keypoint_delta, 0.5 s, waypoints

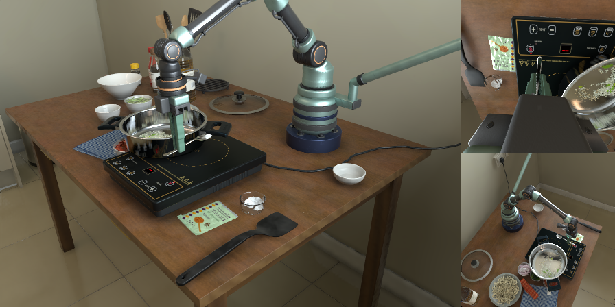R -138 415 865, 2 100 1, -61 0 80, 7. Camera 556, -1 45 89, 100 3 0

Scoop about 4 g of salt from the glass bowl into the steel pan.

R418474584491501501506501495
